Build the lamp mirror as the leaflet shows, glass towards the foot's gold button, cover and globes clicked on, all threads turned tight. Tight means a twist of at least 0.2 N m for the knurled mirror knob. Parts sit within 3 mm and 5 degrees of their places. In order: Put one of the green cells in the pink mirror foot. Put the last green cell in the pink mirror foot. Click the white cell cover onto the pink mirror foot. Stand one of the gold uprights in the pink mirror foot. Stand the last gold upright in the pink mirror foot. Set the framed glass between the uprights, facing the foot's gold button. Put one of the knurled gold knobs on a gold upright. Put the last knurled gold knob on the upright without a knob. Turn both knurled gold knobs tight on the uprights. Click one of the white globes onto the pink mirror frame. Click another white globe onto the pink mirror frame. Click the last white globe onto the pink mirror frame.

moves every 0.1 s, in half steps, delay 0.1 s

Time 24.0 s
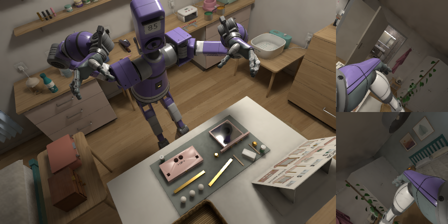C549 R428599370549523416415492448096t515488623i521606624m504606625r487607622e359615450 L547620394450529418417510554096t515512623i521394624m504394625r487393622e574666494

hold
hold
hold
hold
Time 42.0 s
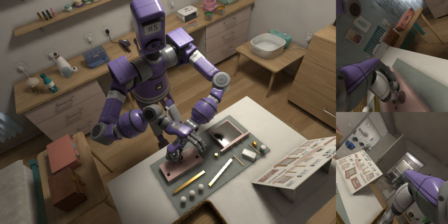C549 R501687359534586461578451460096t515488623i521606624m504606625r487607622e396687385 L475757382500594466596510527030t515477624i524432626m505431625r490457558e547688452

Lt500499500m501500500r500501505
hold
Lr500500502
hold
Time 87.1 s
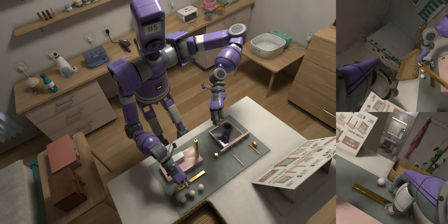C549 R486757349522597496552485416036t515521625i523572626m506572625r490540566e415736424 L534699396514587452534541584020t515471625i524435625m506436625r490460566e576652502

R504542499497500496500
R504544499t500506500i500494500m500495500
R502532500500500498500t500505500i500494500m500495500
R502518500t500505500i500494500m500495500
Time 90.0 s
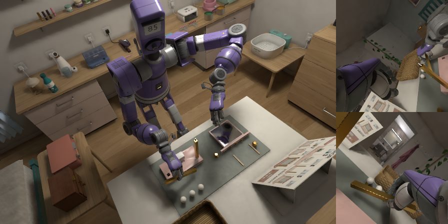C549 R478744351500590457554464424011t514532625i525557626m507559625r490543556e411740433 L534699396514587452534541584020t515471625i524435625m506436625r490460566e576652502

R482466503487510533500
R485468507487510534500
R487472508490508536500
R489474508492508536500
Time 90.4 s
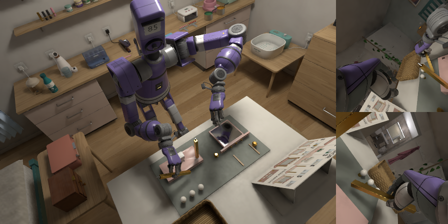C549 R473737352476582449557469424011t515532625i525558626m507559625r490543556e415739430 L534699396514587452534541584020t515471625i524435625m506436625r490460566e576652502

R489476508494506535500
R489478510494506535500
R489480510494504535500
R492480511494504537500
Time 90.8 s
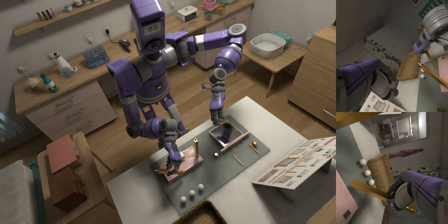C549 R470731354453570446560480422011t515532625i525558626m507559625r490543556e419737426 L534699396514587452534541584020t515471625i524435625m506436625r490460566e576652502

R492484511494504537500
R492486511496502537500
R490488514496500537500
R490494514496500537500
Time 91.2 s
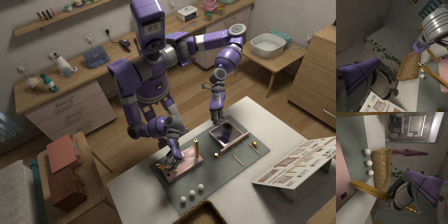C549 R467727356435552445562494422011t515532625i525558626m507559625r490543556e421736422 L534699396514587452534541584020t515471625i524435625m506436625r490460566e576652502

R492502513497500533500e503502506
R495512509498498525500e505508517
R499520504501498516500e501510520
R500516502
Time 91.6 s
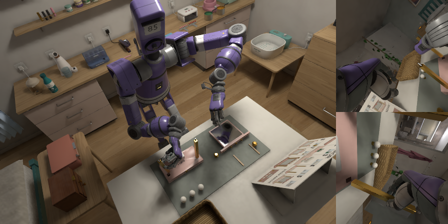C549 R465726359425534443562507422011t515532625i525558626m507559625r490543556e421736423 L534699396514587452534541584020t515471625i524435625m506436625r490460566e576652502

R500504500500500502500
R500502500t505519494m499493497
hold
hold
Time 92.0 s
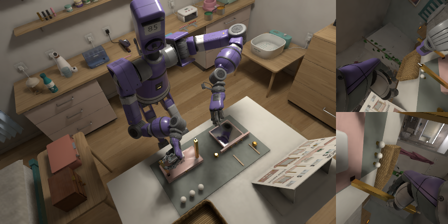C549 R465728359424531443562510422011t515532625i525558626m507559625r490543556e421737424 L534699396514587452534541584020t515471625i524435625m506436625r490460566e576652502

hold
R500502500498500498500
R502506498497502496500
R501510496497504496500
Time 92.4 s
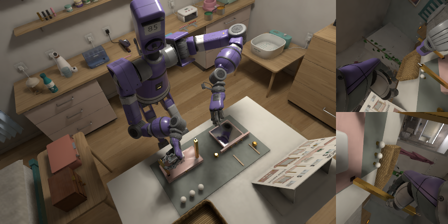C549 R465729359424531443562509422011t516532625i525558626m506558625r490543556e421737425 L534699396514587452534541584020t515471625i524435625m506436625r490460566e576652502

R501510496497504496500t502519493
R502510498497504496500
R500510500
R500508498
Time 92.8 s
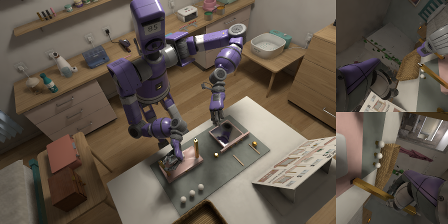C549 R465731358423532445560506420011t516532625i525558626m506558625r490543556e422737425 L534699396514587452534541584020t515471625i524435625m506436625r490460566e576652502

R499504494
R497502492
R497502492
R500504500496500503500
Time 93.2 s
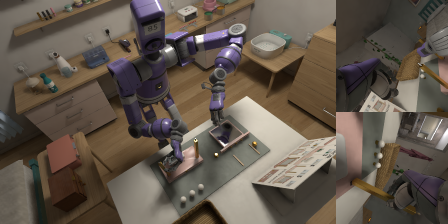C549 R465732357423532445560505420011t515532625i525558626m506558625r490543556e422737425 L534699396514587452534541584020t515471625i524435625m506436625r490460566e576652502

R501506508492498503500
R502508512490498504500
R504510512490500502500
R504510510492500501500
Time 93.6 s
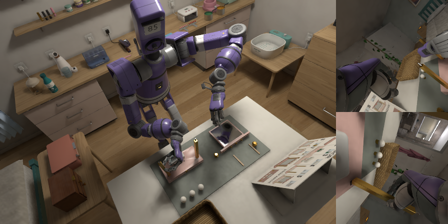C549 R465732358423528443560502420011t514532625i525558626m506558625r490543556e420737426 L534699396514587452534541584020t515471625i524435625m506436625r490460566e576652502

R500500498502500500500
R497500494506500499500t507519494
hold
hold
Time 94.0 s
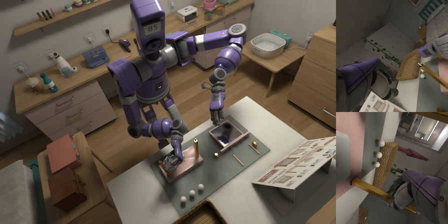C549 R465732358423528442560501420011t514532625i525558626m506558625r490543556e420737426 L534699396514587452534541584020t515471625i524435625m506436625r490460566e576652502

hold
hold
R500492498506500499500
R500482498510500498500
R502478498510500498500
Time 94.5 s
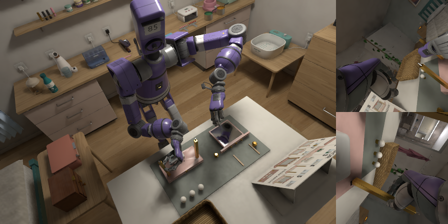C549 R465732358423529443560503420011t515532625i525558626m506558625r490543556e421737426 L534699396514587452534541584020t515471625i524435625m506436625r490460566e576652502

R502482500508500499500
R500488500
hold
hold
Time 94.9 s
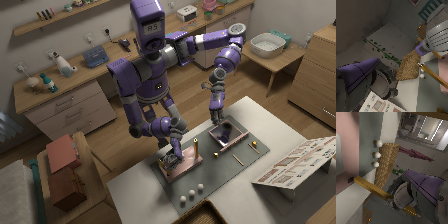C549 R465728358423533445560507420011t516532625i525558626m506558625r490543556e423737425 L534699396514587452534541584020t515471625i524435625m506436625r490460566e576652502

hold
hold
R500500500503500506500
R500498500506502509500
R500498500508502509500
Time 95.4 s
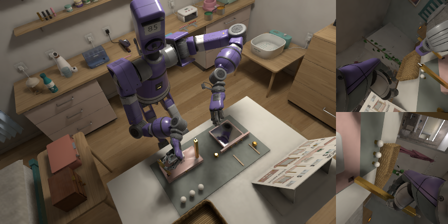C549 R465728358423532445560509420011t516532625i525558626m506558625r490543556e423737425 L534699396514587452534541584020t515471625i524435625m506436625r490460566e576652502

R500498500507500507500
R500498500505500505500
Rt503519494i497489496
R500500500
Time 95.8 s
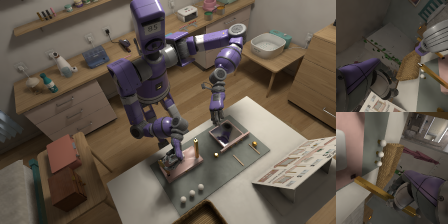C549 R465727358421530447559515421011t516532625i525559626m506558625r490543556e425736424 L534699396514587452534541584020t515471625i524435625m506436625r490460566e576652502

hold
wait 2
R500502500
R500506502
R500510502
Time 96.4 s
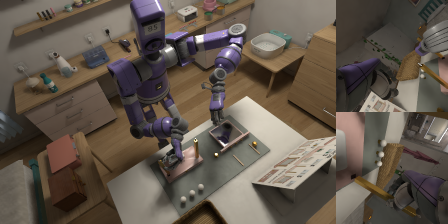C549 R465728358421530447559515421011t516532625i524559626m506558625r490543556e425736424 L534699396514587452534541584020t515471625i524435625m506436625r490460566e576652502

R500512502
R500512500
R500512500500498500500t502519494
R500512500
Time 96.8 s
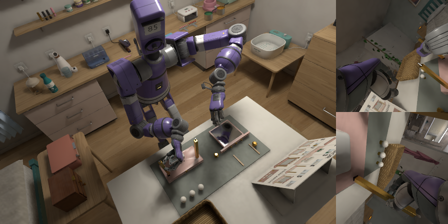C549 R465730358421530447559515421011t516532625i524559626m506558625r490543556e424736424 L534699396514587452534541584020t515471625i524435625m506436625r490460566e576652502

R500510498
R499504496
R499502494
R499500492
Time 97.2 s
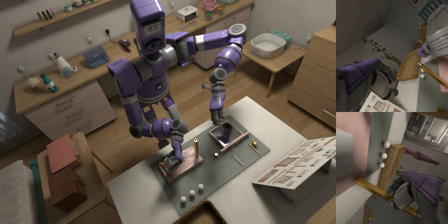C549 R465732358421530446560515421011t515532625i524559626m506558625r490543556e423737425 L534699396514587452534541584020t515471625i524435625m506436625r490460566e576652502

R499500496498500500500
R501502504494500501500
R502504510490500502500
R502506512490500504500
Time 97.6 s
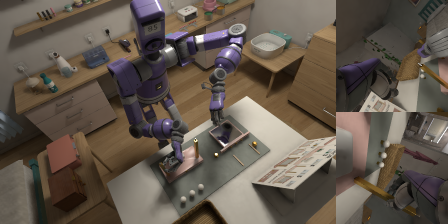C549 R465732357421528446559513421011t515532625i524559626m506558625r490543556e423737425 L534699396514587452534541584020t515471625i524435625m506436625r490460566e576652502

R502506510490500504500
R504506510492500503500
R504506510492500501500
R504508510492500501500
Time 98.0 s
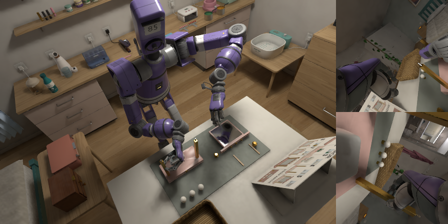C549 R465733360420523444559509420011t515532625i524559626m506558625r490543556e422737427 L534699396514587452534541584020t515471625i524435625m506436625r490460566e576652502

R502508510492500503500
R501510508494500503500
R501510508494500501500
R501510508494500501500
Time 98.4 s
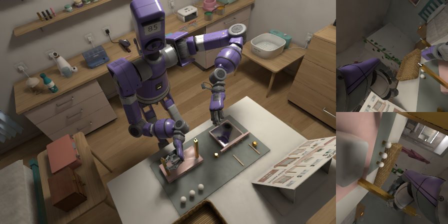C549 R466735361420519443559506420011t515532625i524559626m506558625r490543556e421738428 L534699396514587452534541584020t515471625i524435625m506436625r490460566e576652502

R501510504
R500510502
R500510500
R500510500
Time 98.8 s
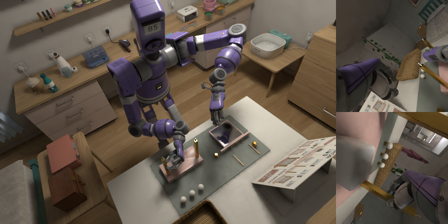C549 R466737362420517442559504419011t515532625i524559626m506558625r490543556e421739429 L534699396514587452534541584020t515471625i524435625m506436625r490460566e576652502

R500508500
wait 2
Rt501512497i499493498m500496499
Rt500503500i500498500m500499500
Rt500499500i500501500m500501500
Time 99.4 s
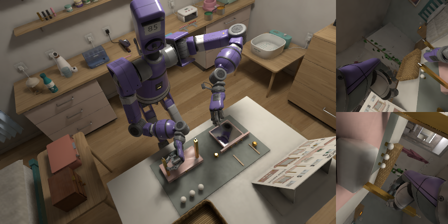C549 R466738362420517442559504419012t515532625i524559626m506558625r490543556e420739429 L534699396514587452534541584020t515471625i524435625m506436625r490460566e576652502

Rt500499500i500501500m500501500
Rt501499499i500502499m500502499
Rt501498499i500502499m500503499
Rt500496500i499506500m500505500r500499502
Rt500498500i499504500r500499505
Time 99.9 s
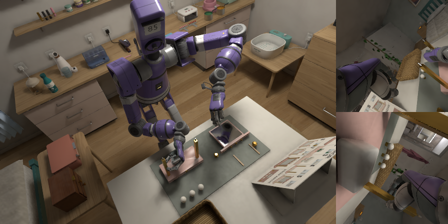C549 R466739362420518442559504419017t515529624i524562625m506562624r490543556e420739429 L534699396514587452534541584020t515471625i524435625m506436625r490460566e576652502

Rr500499505
Rt500501500r500499506
Rr500499505
Rt500501500r500499504
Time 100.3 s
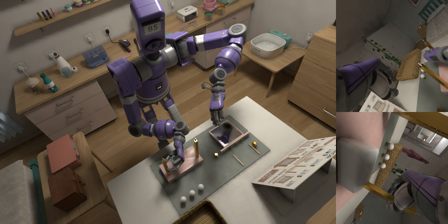C549 R466739362420517442559504419022t515528625i523565626m506565625r490541563e420739429 L534699396514587452534541584020t515471625i524435625m506436625r490460566e576652502

hold
hold
R518494511 L519516507505492503500t500503500i500497500m500497500
R534484523 L541534514509484507500
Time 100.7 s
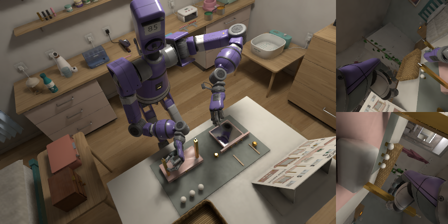C549 R466738362420517442559504419021t515528625i523565626m506565625r490540566e420739429 L535699396514587452534541585020t515471625i524435625m506435625r490460566e576652502

R539468528500498498500 L560550523512476512500i500498500
R534452525499494494500e523496494 L569558527514472514500
R525428514498488490500 L572562529516470514500
R515410506498486490500 L568562529516472514500
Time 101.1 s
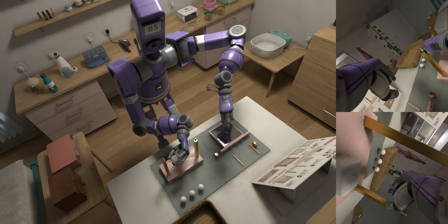C549 R474731368423520440562502421021t515528625i523565626m506565625r490540566e427738430 L548710401514592464515534593026t515474625i524433625m506433625r490460566e577656506

R515402506500486490500 L568562529514472514500e501514520
R520402511500486490500 L568562529515470516500
R529408514500486490500 L565558526515470516500
R534416511500488490500e553478477 L563562526515470516500
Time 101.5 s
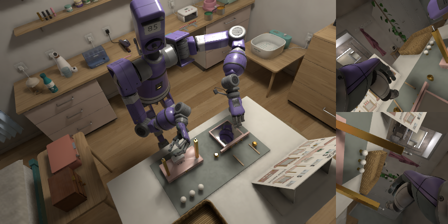C549 R478710369432525432570497429021t515528625i523565626m506565625r490540566e431736426 L562723408509597477491524597026t515474625i524433625m506433625r490460566e577659511

R529432505499490492500e545478476 L558560523512470514500
R518452501499492496500 L558560521510470514500
R510474498500496498500 L556562519511470516500
L552560518511472516500
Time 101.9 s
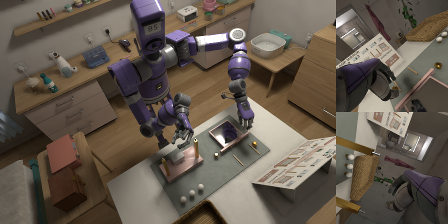C549 R484697370438529427575493434021t515528625i523565626m506565625r490540566e441732422 L574737413502599487468513594026t515474625i524433625m506433625r490460566e577663511

L545558513511472516500e500510476
R500500500 L534554509509476515500
L519546503506484509500
L506540501503492504500
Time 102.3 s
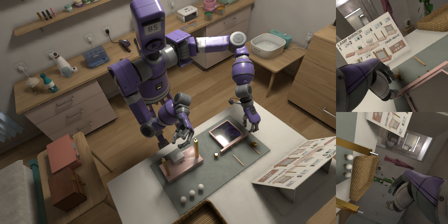C549 R484697370438529427575493434021t515528625i523565626m506565625r490540566e442731421 L582749416492599494450501586026t515474625i524433625m506433625r490460566e577666508

L502522500
hold
L500500500500500500500
hold
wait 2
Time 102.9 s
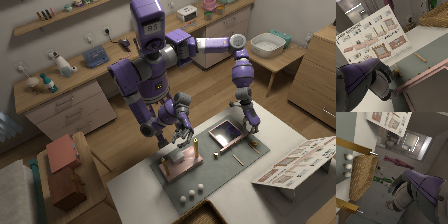C549 R484697370438529427575493434021t515528625i523565626m506565625r490540566e442731421 L583753416491599494448500585026t515474625i524433625m506433625r490460566e577669506

R504498499500498498500
R518492499499492492500e502492489
R538482500497486482500e504484475
R557472503496478476500e508474464
R574466506497472470500e509466456
